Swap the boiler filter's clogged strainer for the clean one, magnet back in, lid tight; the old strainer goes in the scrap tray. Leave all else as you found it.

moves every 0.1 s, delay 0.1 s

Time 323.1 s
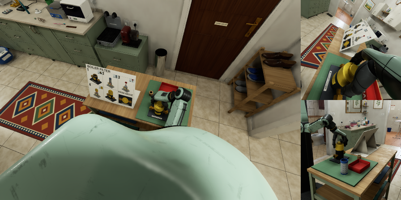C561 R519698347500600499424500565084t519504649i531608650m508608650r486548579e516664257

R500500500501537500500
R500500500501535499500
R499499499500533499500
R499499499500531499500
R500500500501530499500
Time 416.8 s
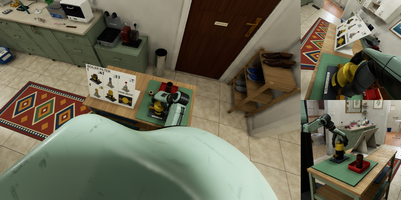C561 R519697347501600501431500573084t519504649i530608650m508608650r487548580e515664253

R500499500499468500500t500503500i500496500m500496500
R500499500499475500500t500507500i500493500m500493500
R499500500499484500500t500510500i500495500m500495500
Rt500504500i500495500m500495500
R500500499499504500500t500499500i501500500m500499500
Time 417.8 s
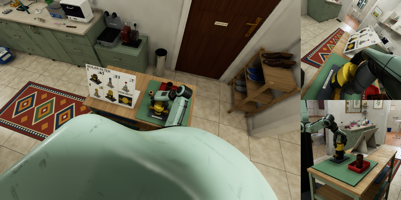C561 R519698347500600499414500551067t519513649i531600650m508600650r487548576e517663259

R499499500501537499500t502527496i499485499m500486498r500500497
R499500500501537499500t502522497i499488499m500489498r500501497
R500500500501535500500t501518498i499490499m500491499r500501497
R500499500501533500500t501515499i499492500m500493499r500501497
R500499500500532499500t501513499i499493500m500494499r500501497
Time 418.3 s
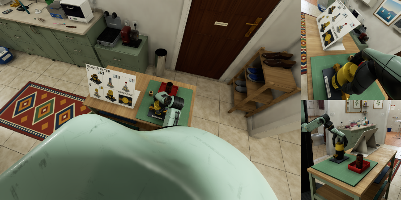C561 R519698347499600500467500594068t519512649i531600650m508599650r487549571e510665242

R500499500500531499500t501512499i499494500
R500499499501530499500t501514499i499493499m500493499r500501498
R500499500500529500500t501515499i499492499r500502499
R500499500500528500500t501516499m500492499
R500499500500529499500i499492500
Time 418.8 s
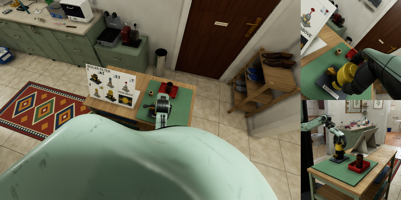C561 R519698347499600500525500597068t519512649i531600650m508600650r487551568e510665234

R500499500500531500500
R500499500500532500500t501515499
R500499500499533500500
R500499500499535500500
R500500500500536500500
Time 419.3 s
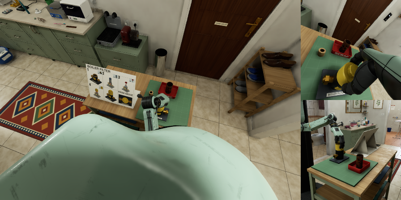C561 R519698347500600500576500565068t520512649i531600650m508599650r487552568e510665242

R500499500499535500500t501512499i499494499m500494499
R500499500499529500500t500504500i500498500m500498500
R501499500499522500500t499500500i500501500m500501500
R501499500499512501500t500499500
Ri500501500m500501500
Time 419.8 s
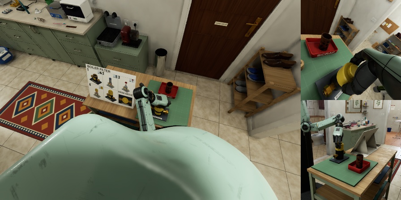C561 R519698347500600501599500512070t520510649i531600650m508600650r487552568e506664257

Rt501500500i500502500m500501500
R500500500t501498500i500503500m500503500
R500500500500499500500t500494500i500506500m500507500r500498503
R500500500500491500500t500494500r500499506
R500500500500482500500t500497500r500499506
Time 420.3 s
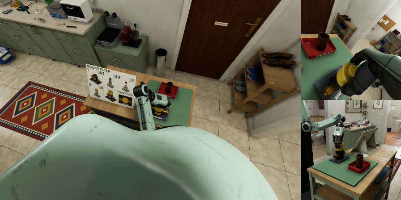C561 R519698347500600500600500509078t520507649i531604650m508604650r487551568e506663259

R500500499500474500500r500499507
R500500499500467500500t500501500r500499505
R500500499501464500500r500498505
R500500499501464500500
R500500500501465500500
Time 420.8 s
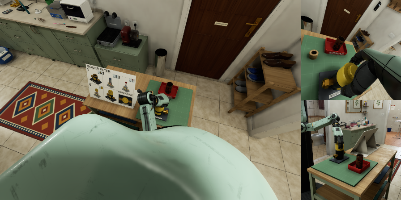C561 R519698347500600499585501552084t520504649i531607650m508608650r487549577e509665245

R500500500501467500500
R500500500501469501500
R500500500501470501500
R500499500501471500500
R500500500501471500500
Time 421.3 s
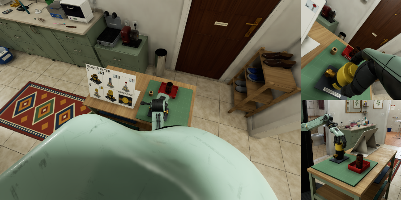C561 R519698347500600499532501595084t520504649i531607650m508608650r487548580e510665235

R500500500500471501500
R501500500500471501500
R501500500500470500500
R500500500500468500500
R500500500500466500500
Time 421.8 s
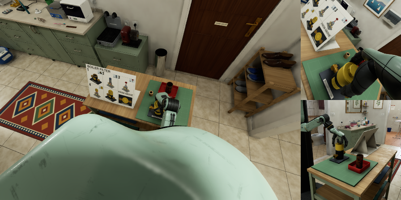C561 R519698347500600500475500597084t520504649i531607650m508608650r487548580e510665239

R500500500499464500500
R500500501499463501500
R501500501499464501500
R501500500499464500500
R500500500499467500500t500503500i500497500m500497500
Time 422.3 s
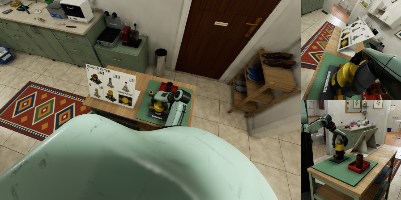C561 R519698347500600501423499564084t520504649i531607650m508608650r487548580e516664256

R500500500499473500500t500507500i500495500m500495500
R500500500499482500500t500505500m500495500
R499500500499492500500t500505500i500495500m500495500
R499500499499502500500t500504500i500495500m500495500
R500500499499512500500t500499500
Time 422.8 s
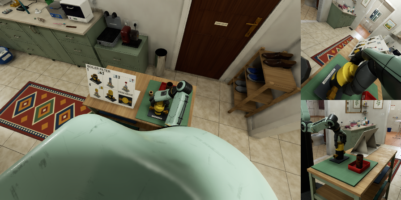C561 R519698347500600501402500520073t520510649i531602650m508602650r487548580e520661268

R500500499500522500500t501511500i499495500m500495499r500500499
R500500499500531500500t502526498i499489500m500489498r500500497
R501500499500535500500t503535495i498484499m500485497r500500496
R500500499500537500500t503531495i499486498m500487497
R500500500500537500500t503529495i498484498m500485497r500500497
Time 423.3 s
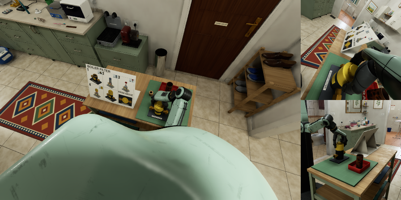C561 R519698347500600500420500560067t519513649i531600650m508600650r487548577e516664256

R500500500501537499500t503525497i499486499m500487498r500500497
R500499500501536499500t502521497i499488499m500489498r500500497
R500499499501534500500t502518499i499490500m500491499r500501497
R500499500500532500500t502515499i499491500m500492499r500501497
R500499500500531499500t502514499i499492500m500493499r500501497
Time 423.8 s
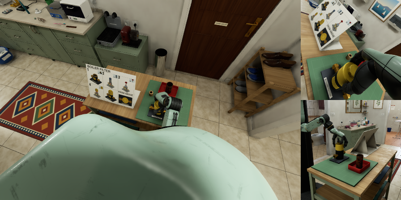C561 R519698347499600500477500597068t519513649i531600650m508600650r487548572e510665239

R500499499501530499500t501513499r500501497
R500499499501529500500t501515499
R500500500500529500500r500501498
R500499500500530499500
R500499500500530499500t501516499i499491499m500492499r500502499
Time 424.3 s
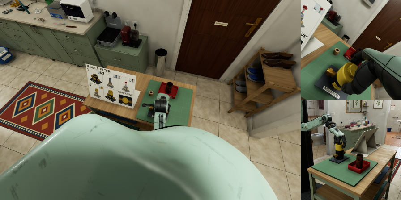C561 R519698347499600500534500594068t520512649i531600650m508600650r487550568e510665234

R500499500499531500500
R500499500499533500500
R500500500500535500500
R500500500500536500500
R500499500499536500500t501513499i499493500m499494499
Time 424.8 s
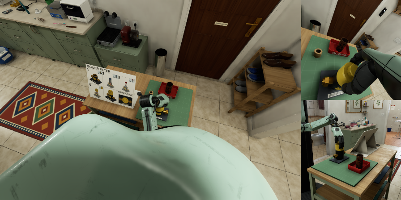C561 R519698347500600500579500562068t520512649i531600650m508599650r487552567e510665244

R500499500499531500500t500506500i499497500m500498500
R500499501499523500500t499500500i500501500m500501500
R500499500499513500500t500499500
R500499500500505500500i500501500m500501500
Rt501500500i500501500m500501500
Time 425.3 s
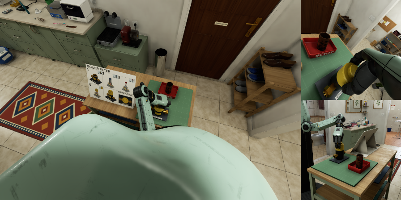C561 R519698347500600500600500509071t519510649i531601650m508601650r487552567e506664258

Rt501498500i500502500m500502500
R500500500499499500500t501494500i500506500m500506500r500499502
R500501500500493500500t500493500m500506500r500497507
R501501500500484500500t500496500r500497508
R501500499500475501500t499500500r500498508
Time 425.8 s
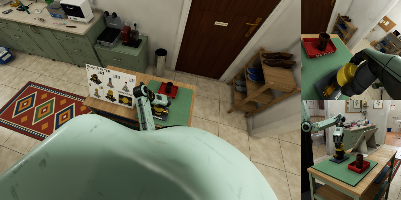C561 R519698347500600500599500513082t520505649i531606650m508606650r487551570e506664257

R500499499500467501500i499501500r500499506
R500500499501464500500
R500500499501464500500r500500502
R500500500501465500500
R500500500501467500500
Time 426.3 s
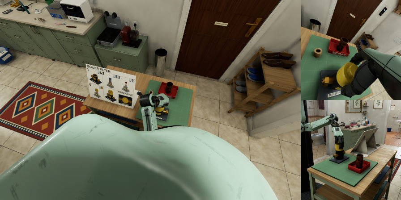C561 R519698347500600499574501567084t519505649i530608650m508607650r487548579e510665242

R500500500501469500500
R500500500501470501500
R500499500501471501500
R500500500501471500500
R500500500500471500500
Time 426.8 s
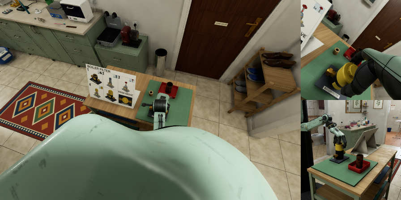C561 R519698347500600500523500597084t519505649i530608650m508607650r487548579e510665235

R500500500500471500500
R500500500500470501500
R501500500500468501500
R501500500500466500500
R500500500499465500500
